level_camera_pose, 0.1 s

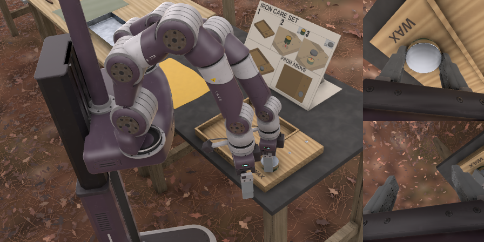R 41 965 860, 0 100 0, -8 0 100, 94. L 140 1120 1070, 1 100 0, 27 0 96, 58. Base. Camera 1993, -9 64 76, 99 14 0
R510741465500600500492500600094 L535780517501600500527500596058 B500500500

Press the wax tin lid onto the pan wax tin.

L535780518501600500527500596079
